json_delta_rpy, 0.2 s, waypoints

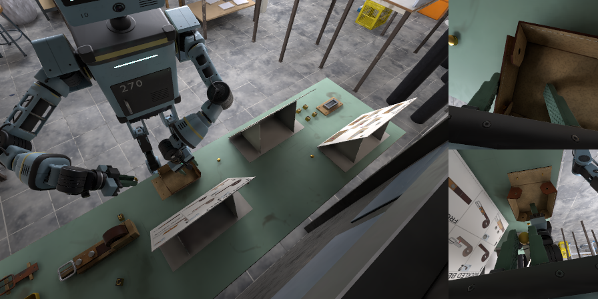R 452 -202 1014, -2 65 -76, -99 -13 -9, 17. L 408 41 826, 8 33 -94, 10 -94 -32, 65. Base. Camera 932 -102 1795, -46 30 -83, 50 86 3

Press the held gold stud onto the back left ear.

{"right": {"position": {"x": -0.8, "y": 7.8, "z": -6.9}, "rotation": {"roll": -0.2, "pitch": 0.4, "yaw": -0.4}, "grip": 0.00}, "left": {"position": {"x": -5.1, "y": -0.1, "z": -14.3}, "rotation": {"roll": -10.3, "pitch": -13.4, "yaw": -2.1}, "grip": 0.53}, "base": {"forward": 0.0, "left": 0.2, "turn_left": 0.0}}
